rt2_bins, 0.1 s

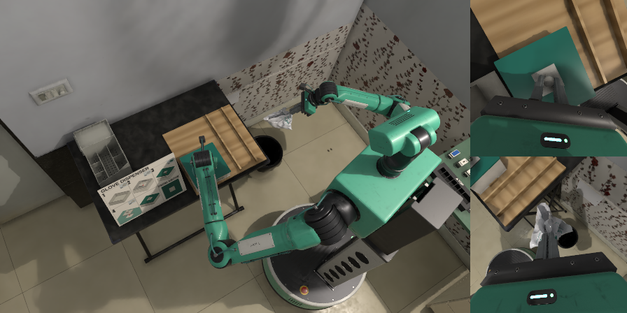R 533 -184 894, 42 40 -82, 67 -74 -1, 2. L 627 277 824, 25 -27 -93, -75 -67 -1, 20. Base. Camera 67 758 2383, 28 -35 -89, -68 -73 6

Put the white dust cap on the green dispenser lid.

0 130 123 116 128 128 126 249 128 128 130 128 127 128 163 128 128 128
